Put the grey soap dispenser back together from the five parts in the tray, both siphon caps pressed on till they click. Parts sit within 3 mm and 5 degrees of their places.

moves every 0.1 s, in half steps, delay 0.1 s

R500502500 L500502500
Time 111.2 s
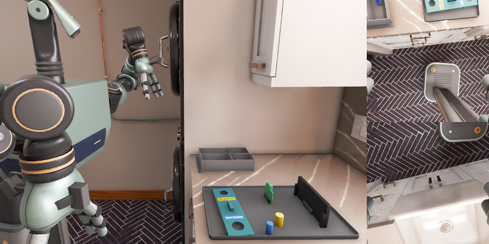C516 R459570315500600500519500598126t500425646i512574647m488574647e390499278 L470533474530594486483491402126t500575645i512426647m488426647e433523544

B501502503
B503506511
L499502501 B506513522
B509520534
B512526545
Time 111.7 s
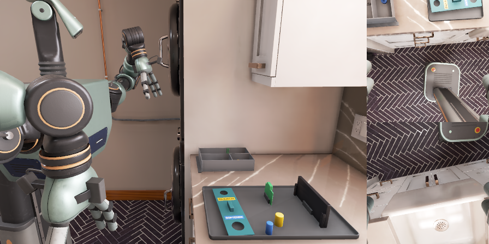C516 R465570320500600500515500599126t500425646i512574647m488574647e396498280 L469533479531594487487491401126t500575645i512426647m488426647e430523548

B514531555
B516535561
B517541570
R497500503 B518543574
B519545578
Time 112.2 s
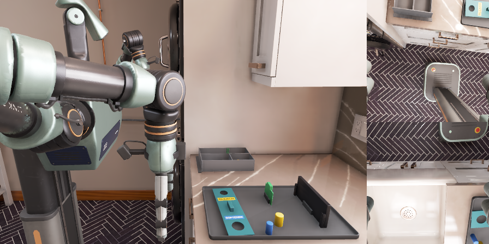C516 R493570354500600500493500600126t500425646i512574647m488574647e432498298 L463533510533594494509491401126t500575645i512426647m488426647e411523567

B520547583
B519547582
B519546580
B519546580
B518542573
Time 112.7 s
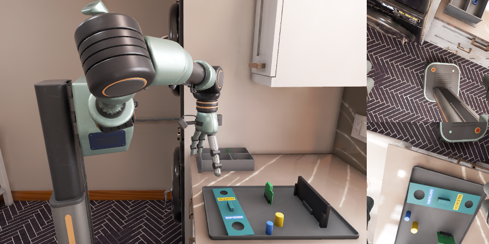C516 R518570408500600500464500593126t500425646i512574647m488574647e476498336 L444533549533594504538491408126t500575645i512426647m488426647e378523587

B516539567
B516536562
B514530553
B511523542
B508518532
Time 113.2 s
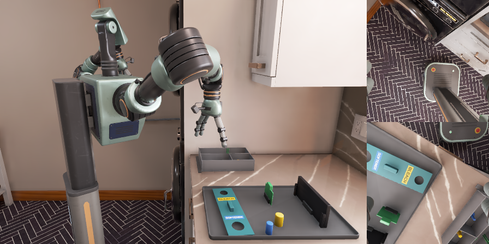C516 R526570453500600500444500583126t500425646i512574647m488574647e502498375 L422533574531594511557490419126t500575645i512426647m488426647e348523596

B505512521
hold
hold
hold
hold
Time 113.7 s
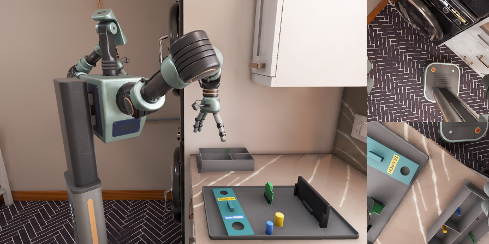C516 R526570463500600500440500580126t500425646i512574647m488574647e508498387 L416533578531594513561490422126t500575645i512426647m488426647e339523597

hold
hold
hold
hold
hold
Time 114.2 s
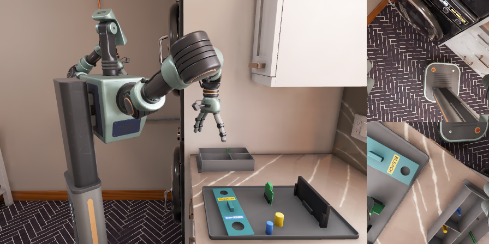C516 R526570463500600500440500580126t500425646i512574647m488574647e508498386 L416533578531594513561491422126t500575645i512426647m488426647e339523597

R499500499 L499500499e500498500
R500492500e500490500 L500492500e500490500
R500480500e500478500 L500480500e500478500
R500468500e500466500 L499466499e501464501
R499458499e497454500 L499456499e480442477
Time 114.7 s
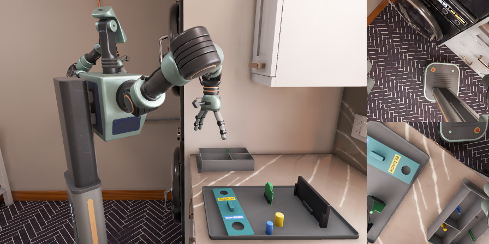C516 R526566463500600500440500580126t500425646i512574647m488574647e508496386 L416530578531594513561491422126t500575645i512426647m488426647e339520597

R499448499e492440503 L500448497e446404428
R499448499e492442503 L500448497e454408435
R497452497e496448502 L498450496e480430466
R500456500e500454500 L501456499e498454496
R500458503e500456500 L503460503e500458500
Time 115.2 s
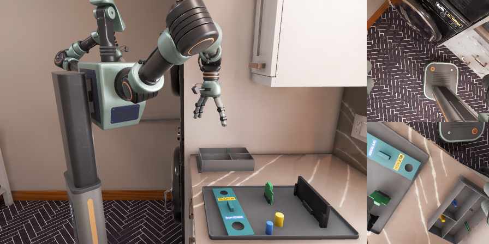C516 R526553462500600500440500580126t500425646i512574647m488574647e506482387 L416516577531594513561491421126t500575645i512426647m488426647e331501586

R500458503e500456500 L500458503e499456499
R499462499e503460500 L499460499e506464511
R497462497e504462498 L497462497e506466514
R499460499e501460499 L500460500e503460505
R500460500e500458500 L500460500e500458500
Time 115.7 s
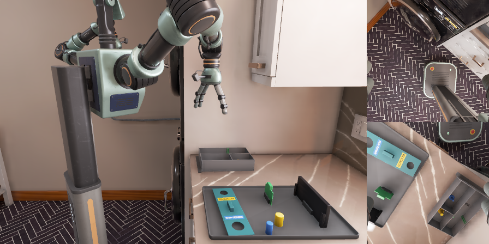C516 R526542462500600500440500580126t500425646i512574647m488574647e506471387 L416505577531594513561491422126t500575645i512426647m488426647e332491588

R500458500e500456500 L500458500e497454495
R500458500e500456500 L499458499e498454496
R500460500e500458500 L499458499e499456499
R499460499e503458500 L499460499e503462505
R500464500e504464498 L500464500e513474522
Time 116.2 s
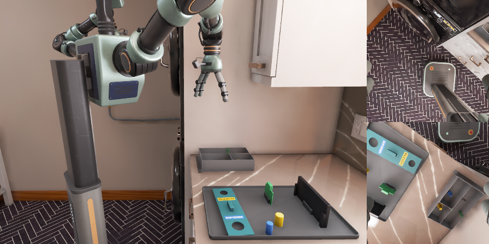C516 R526531463500600500440500580126t500425646i512574647m488574647e506460387 L416494577531594513561491422126t500575645i512426647m488426647e331479587

R500472500e511476497 L500472500e554512575
R500484500e511488497 L500484500e554520569
hold
hold
hold
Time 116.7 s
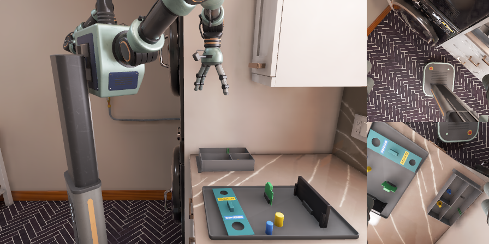C516 R526526463500600500440500580126t500425646i512574647m488574647e508454386 L417489578531594513561491422126t500575645i512426647m488426647e339478598

hold
hold
R522522514504508501500t500506500i500494500m500494500
R545544527511516502500t500512500i500488500m500488500
R556560534516520503500
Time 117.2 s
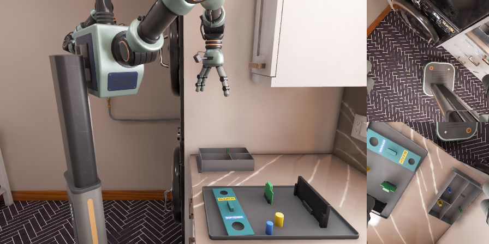C516 R529528464499600502443498582125t500428646i512570647m488570647e509454387 L416489577531594513561491422126t500575645i512426647m488426647e339478598

R557566535517520505500t500510499i500490499m500490499
R554568535520522507500t500507500i500489500m500489500
R549568538523524510500t500506500i500489500m500489500
R544568544531526514500t500505500i500488500m500488500
R542568549535528518500t500506500i500489500m500489500
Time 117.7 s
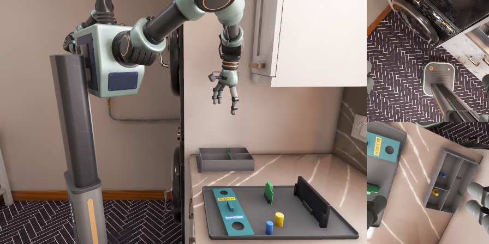C516 R543545474494598520461479590093t500442646i512553647m488553647e518457394 L416489577531594513561491422126t500575645i512426647m488426647e340479598

R545568548539534519500t500507500i500488500m500488500
R549564544539536516500t500508500i500488500m500488500
R553558534539538510500t500509500i500488500m500488500
R555556525536542505500t500509500i500495500m500495500
R556558507527544497500t500509500i500495500m500495500
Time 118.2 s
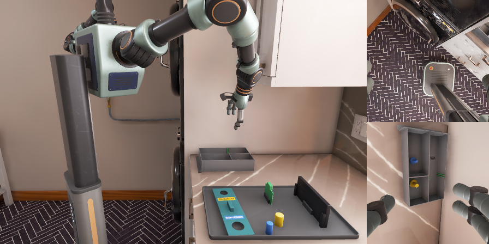C516 R556562486493584554494445584066t500453646i512536647m488536647e526464400 L417489578531594513561491422126t500575645i512426647m488426647e340479598

R557562490518544492500t500509500
R544552483511534491500t500503500i500499500m500499500
R525534484505522491500t500509498i500491498m500491498
R512522489504516493500t500504500i500499500m500499500
R508516491504516493500t500508499i500494499m500494499
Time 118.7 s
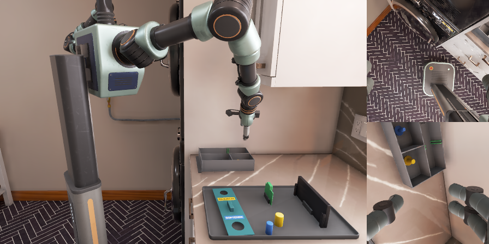C516 R567574484515576563514435575049t500464645i512530646m488530646e529473399 L417489577531594513561491422126t500575645i512426647m488426647e340479598

R508516491505514494500t500501501i500503501m500503501
R509516492505514494500
R509516492505514494500
R509514490504518493500e497516489
R512508484507526493500e481534467 Le494496495
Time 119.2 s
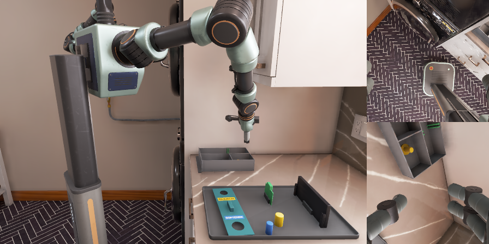C516 R570577482528572564520431569048t500466646i512532647m488532647e529477398 L417489577531594513561491422126t500575645i512426647m488426647e340479598

R513502479509532492500e469548454
R513498479512536492500 Le493496493
R520496472514544494500
R529498459511554499500e456564456
R528508445505560507500e461558463
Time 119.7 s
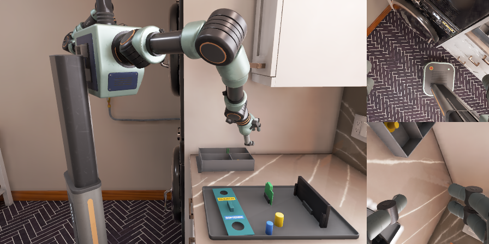C516 R576577476552563557537423552049t500466646i512532647m488532647e522487388 L416489577531594513561491422126t500575645i512426647m488426647e339478597

R523516435498560514500e466552472
R514526433491556522500e456574474
R505532437489548530500e451598480 Le496496496
R497540441487544539500
R494542444487542547500
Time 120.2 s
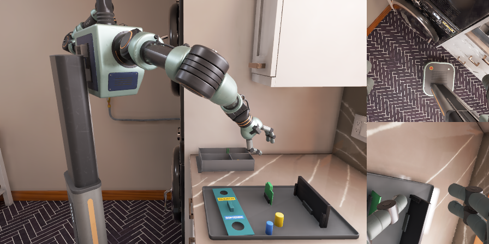C516 R580583459560576524571436529049t500466646i512532647m488532647e511506380 L416489577531594513561491422126t500575645i512426647m488426647e339478597

R494544447488542553500
R503542446489542557500
R507536453493536550500
R504530469496524534500 Le493496493
R499522483497510516500
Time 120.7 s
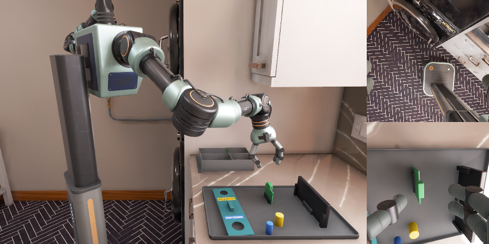C516 R580594445523597502597477503049t500466646i512532647m488532647e507531390 L417489578531594513561491422126t500575645i512426647m488426647e340479598

R497512492
hold
hold
hold
R505528491499502501500t500506500i500495500m500495500
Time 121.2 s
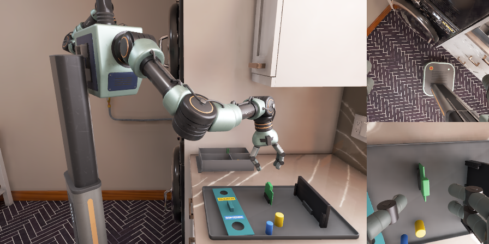C516 R580596444519598501598481501049t500466646i512532647m488532647e508535393 L416489577531594513561491422126t500575645i512426647m488426647e339478597

R510552485
R510566482500500503500t500506500i500495500m500495500
R508564485t500506500i500494500m500494500
R504556493t500506500i500494500m500494500
R500542497t500506500i500494500m500494500
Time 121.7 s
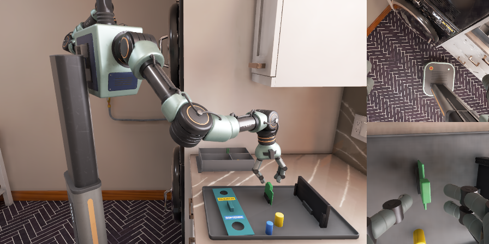C516 R582609441517599500599483501035t500474646i512526647m488526647e505542398 L417489577531594513561491422126t500575645i512426647m488426647e339478597

R499528499t500506500i500494500m500494500
R499520499t500506500i500494500m500494500
R500510500t500506500i500494500m500494500
Rt500506500i500494500m500494500
Rt500506500i500494500m500494500
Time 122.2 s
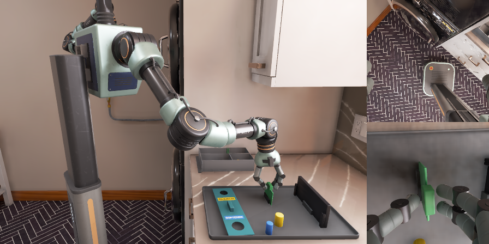C516 R582615441518598500598482501017t500483646i512517647m488517647e504546401 L416489577531594513561491422126t500575645i512426647m488426647e339478597

Rt500506500i500494500m500494500
Rt500506500i500494500m500494500
Rt500505497i500496498m500496498
Rt500515493i500489495m500489495
Rt500524487i500482491m500482491
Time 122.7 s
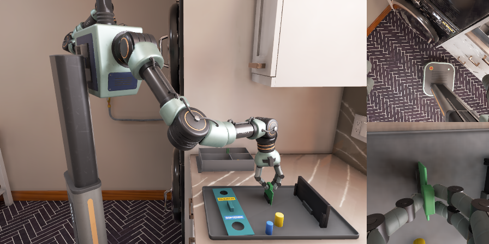C516 R582614441518598500598482501009t500487646i512513647m488512647e504546401 L416489577531594513561491422126t500575645i512426647m488426647e339478597

Rt500526485i500480490m500480490
Rt500526485
R500492500
R500478500t500525486
R499464504499496501500
R495456512499486501500
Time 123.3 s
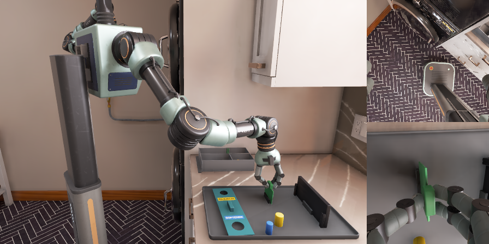C516 R582613441518598500598482501006t500489645i512512646m488512646e504545400 L416489577531594513561491422126t500575645i512426647m488426647e339478597

R492458530497466503500
R483468552496442507500
R480478573496422507500
R477484584495412506500
R476486591493404505500
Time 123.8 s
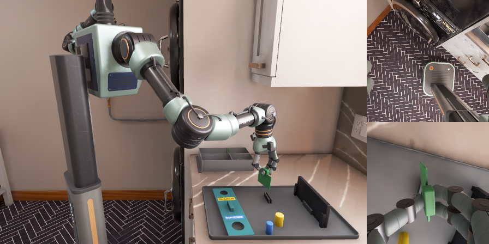C516 R579603451513599503591487539006t500489645i512512646m488512646e506546403 L416489577531594513561491422126t500575645i512426647m488426647e339478597

R474486592495400503500
R474486592496402502500
R474486589496400499500
R474484589496400499500
R476486591496400499500
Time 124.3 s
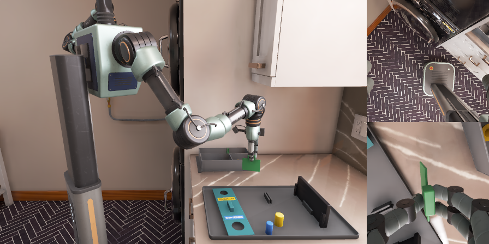C516 R572599475506600507529491595006t500489645i512512646m488512646e506557424 L416489577531594513561491422126t500575645i512426647m488426647e339478597

R477488592496400499500
R478488588496402499500
R478490588496402502500
R478494591496400502500
R481498590497402503500
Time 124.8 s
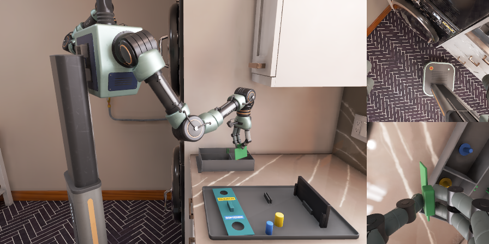C516 R566596499500600506443495582006t500489645i512512646m488512646e504560451 L416489578531594513561491422126t500575645i512426647m488426647e339478597

R483500589497402503500
R484502585497408503500
R485506575500418503500
R489510554500436503500
R493512529500462500500
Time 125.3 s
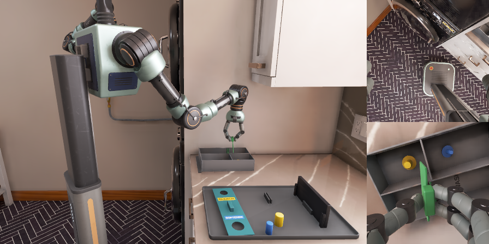C516 R562596521493600501401493513006t500489645i512512646m488512646e503554474 L416489578531594513561491422126t500575645i512426647m488426647e339478597

R497510513500482500500
hold
hold
hold
hold
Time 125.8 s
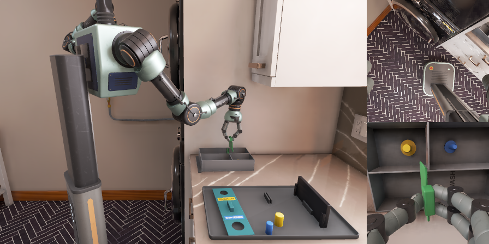C516 R561597526493600499400493495006t500489645i512512646m488512646e503552478 L416489578531594513561491422126t500575645i512426647m488426647e339478597

hold
R498502496
hold
R498502496
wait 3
R502504507516500509500
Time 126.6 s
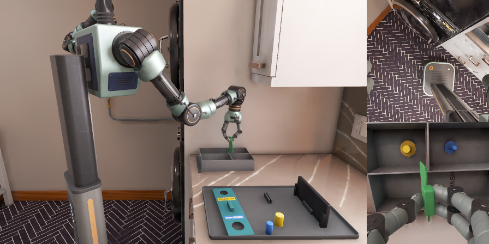C516 R561598526493600500400493495006t500489645i512512646m488512646e503552477 L416489578531594513561491422126t500575645i512426647m488426647e339478597

R504504514531502519500
R506504511528502520500
R503504505516502512500
R500510503507502504500
R497516500
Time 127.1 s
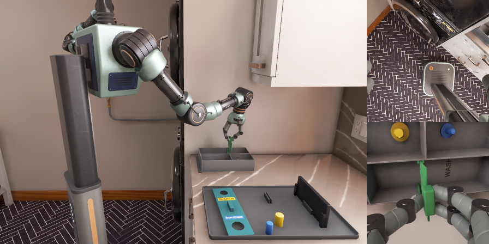C516 R561598528482597516402482494006t500489645i512512646m488512646e508551473 L417489577531594513561491422126t500575645i512426647m488426647e339478597

R497516497500500500500
R500512494496500499500
R501510499492500500500
R499510504487500499500
R498512509484500499500
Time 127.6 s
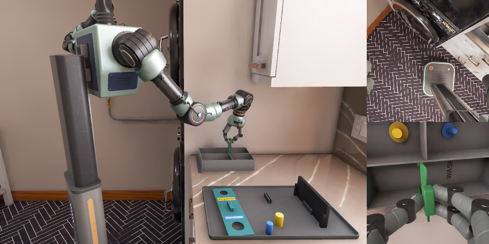C516 R561602528481597515402482495006t500489645i512512646m488512646e508551473 L416489578531594513561491422126t500575645i512426647m488426647e339478597

R496518510483500498500
R499528510484500499500
R499540507487500499500
R500546503
R499546499
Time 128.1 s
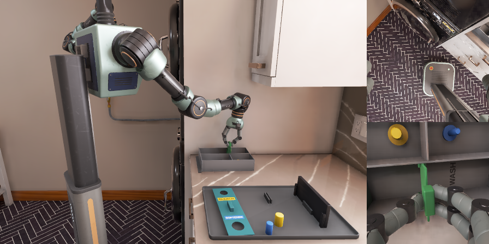C516 R561608531482598501402482498006t500489645i512512646m488512646e510546481 L416489578531594513561491422126t500575645i512426647m488426647e339478597

R499534499
R499518499
R499508499
hold
hold
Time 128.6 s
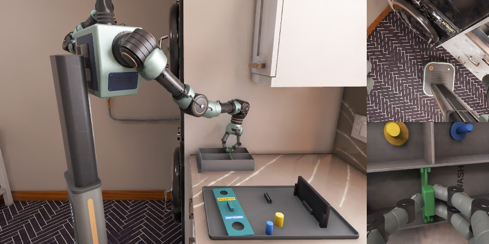C516 R561615531482598500402482498006t500489645i512512646m488512646e510544482 L416489578531594513561491422126t500575645i512426647m488426647e339478597

Rt500513494i500489496m500490496
R499504499t500501500i500499500m500499500
Rt500498500i500501500m500501500
R499500499t500497500i500503500m500503500
R500486497t500497500i500504500m500504500
R501468496t500492500i500508500m500508500
R509458484501498493500t500486500i500512500m500512500
R518460468502498486500t500488500
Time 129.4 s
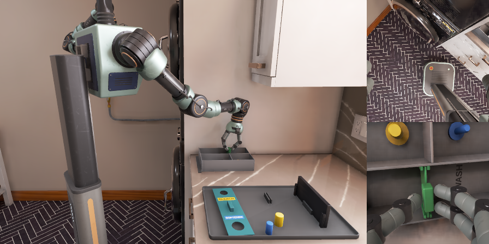C516 R561612531482598501402482498016t500484646i512516647m488516647e510545482 L417489578531594513561491422126t500575645i512426647m488426647e339478597

R532474443505498473500i500507500m500507500
R545486422509496463500
R555494399511494451500
R560496387512492441500
R560498382509492441500
